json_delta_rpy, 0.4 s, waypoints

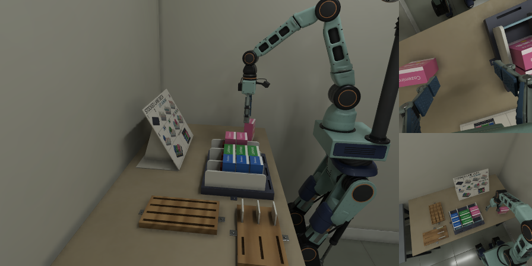R 426 -76 159, -3 1 -100, 12 99 1, 110. Base. Camera 514 1277 570, 10 -93 -35, -99 -11 2

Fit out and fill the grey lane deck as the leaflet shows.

{"arm": {"position": {"x": -19.3, "y": -108.0, "z": -15.3}, "rotation": {"roll": -0.5, "pitch": -1.7, "yaw": -4.1}}, "base": {"forward": 0.1, "left": -0.1, "turn_left": 0.0}}
